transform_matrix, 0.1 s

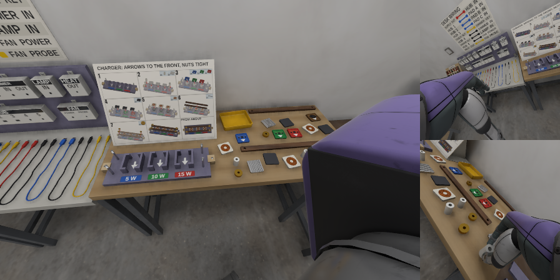R 151 -653 52, 0 0 -100, 100 -7 0, 6, tips 15 32 124, 15 62 125, 6 44 69, -10 40 60. L 240 360 377, 0 0 -100, -100 0 0, 96, tips 15 12 123, 21 -106 124, 4 -106 125, -13 -107 122. Base. Head -32 49. Camera 149 -41 502, 56 -35 -75, -53 -85 0
right matrix: 0.066 0.998 -0.001 0.151 0.998 -0.066 -0.001 -0.653 -0.001 -0.001 -1.000 0.052; gripper: 0.006; thumb: 0.015 0.032 0.124; index: 0.015 0.062 0.125; middle: 0.006 0.044 0.069; ring: -0.010 0.040 0.060
left matrix: 0.000 -1.000 0.001 0.240 -1.000 0.000 0.000 0.360 0.000 -0.001 -1.000 0.377; gripper: 0.096; thumb: 0.015 0.012 0.123; index: 0.021 -0.106 0.124; middle: 0.004 -0.106 0.125; ring: -0.013 -0.107 0.122
base: 0.000 0.000 0.000
head: -0.554 0.850

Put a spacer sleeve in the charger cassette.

right matrix: 0.083 0.997 -0.001 0.179 0.997 -0.083 -0.001 -0.626 -0.001 -0.001 -1.000 0.073; gripper: 0.000; thumb: 0.016 0.041 0.122; index: 0.016 0.054 0.123; middle: 0.006 0.044 0.066; ring: -0.010 0.041 0.057
head: -0.552 0.848
